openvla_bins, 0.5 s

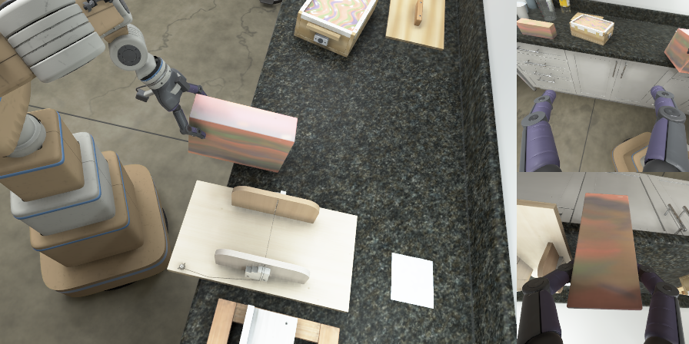R -125 -119 838, 49 47 74, 14 -87 47, 60, tips 0 -37 146, 0 40 147. L -432 -652 933, 83 35 44, -5 82 -57, 126, tips 0 75 146, 0 -74 147. Camera 831, 6 -46 -88

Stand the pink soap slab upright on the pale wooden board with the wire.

115 168 96 132 86 75 90 128 128 128 128 128 128 129 128 128 128 128 128 255 128 128 128 128 128 128
